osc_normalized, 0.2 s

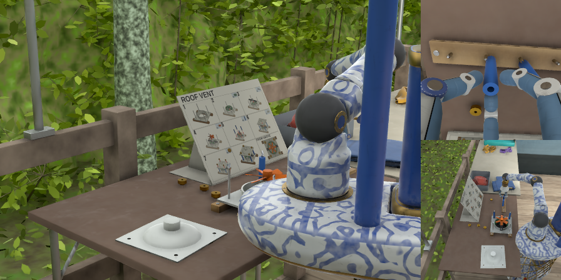R 88 -574 96, 0 0 -100, 77 64 0, 24, tips 0 -20 147, 18 11 147, -17 10 147. Base. Camera -105 1331 665, 29 -92 -27, -95 -30 0

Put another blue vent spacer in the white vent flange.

[0.000, 0.000, 0.000, 0.000, 0.000, 0.000, 0.78, 0.000, 0.022, 0.000, -0.020, -0.014, 0.001, 0.018, -0.010, 0.001, 0.000, 0.000, 0.000]
